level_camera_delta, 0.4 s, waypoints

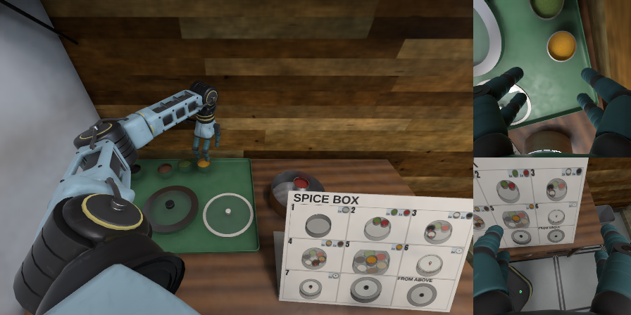R 416 340 50, 12 67 73, 99 -4 -13, 112, tips 19 -66 131, 19 66 131, -19 66 131, -19 -66 131. L -108 497 592, -4 100 2, 34 0 94, 68, tips 19 42 131, 19 -42 131, -19 -42 131, -19 42 131. Base. Head 45 42. Camera 636, 0 67 74, 100 0 0

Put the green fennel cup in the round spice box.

R500500500500500500500r500500500 L404530514500427501501t500500500i500500500m500500500r500500500 B500500500
